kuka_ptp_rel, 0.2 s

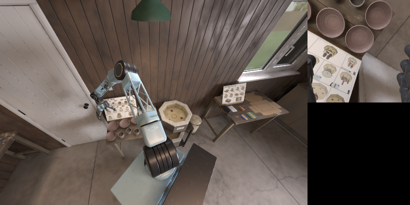R joints 30 64 37 85 133 -47 123, 818 -95 344, 1 0 -100, 17 99 0, 152, tips 0 -91 176, 30 89 178, 0 89 178, -30 89 178. Torso joints 881. Base. Head -52 46. Camera -10 140 1234, 42 -55 -72, -79 -61 0

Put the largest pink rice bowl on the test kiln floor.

PTP_REL {A1 0.06, A2 -0.14, A3 0.09, A4 0.01, A5 0.08, A6 -0.16, A7 -0.07}
SET_torso({t1 -10.6})
